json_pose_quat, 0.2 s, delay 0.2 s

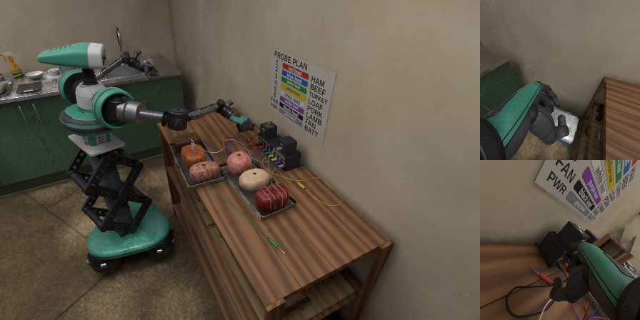R 615 -553 79, 14 -32 -94, 31 -88 35, 20, tips 17 24 107, 17 73 108, 6 43 74, -10 40 66, -22 39 60. L 538 210 244, 17 -57 -81, -94 -33 3, 11, tips 18 -29 106, 17 -66 108, 6 -44 74, -10 -40 66, -22 -40 59. Base. Camera -492 -1502 905, 60 55 -57, 67 -74 0
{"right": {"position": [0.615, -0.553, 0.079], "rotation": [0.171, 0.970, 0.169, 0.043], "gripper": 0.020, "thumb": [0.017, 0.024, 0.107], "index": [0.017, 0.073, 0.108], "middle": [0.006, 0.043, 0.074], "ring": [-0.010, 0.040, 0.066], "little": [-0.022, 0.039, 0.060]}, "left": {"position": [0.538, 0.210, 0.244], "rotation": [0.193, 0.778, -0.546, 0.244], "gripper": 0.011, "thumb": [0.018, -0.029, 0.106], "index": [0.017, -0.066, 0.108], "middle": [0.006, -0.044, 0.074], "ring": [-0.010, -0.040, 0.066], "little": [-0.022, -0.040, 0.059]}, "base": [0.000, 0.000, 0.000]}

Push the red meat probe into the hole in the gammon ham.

{"right": {"position": [0.614, -0.553, 0.075], "rotation": [0.118, 0.977, 0.149, 0.093], "gripper": 0.011, "thumb": [0.017, 0.028, 0.105], "index": [0.018, 0.060, 0.105], "middle": [0.006, 0.043, 0.073], "ring": [-0.010, 0.040, 0.064], "little": [-0.021, 0.040, 0.059]}, "left": {"little": [-0.021, -0.039, 0.059]}}
